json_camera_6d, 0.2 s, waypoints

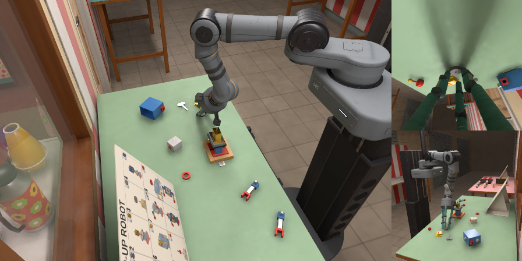R 25 -91 1302, -27 17 95, -57 76 -30, 33. Base. Camera 881, -3 -71 -71
{"arm": {"position": [0.025, -0.091, 1.302], "rotation": [0.773, 0.625, 0.111, -0.573, 0.762, -0.302], "gripper": 0.033}, "base": [0.000, 0.000, 0.000]}

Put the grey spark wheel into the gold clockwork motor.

{"arm": {"position": [0.024, -0.112, 1.281], "rotation": [0.770, 0.628, 0.114, -0.574, 0.760, -0.305], "gripper": 0.000}, "base": [0.000, 0.001, 0.000]}
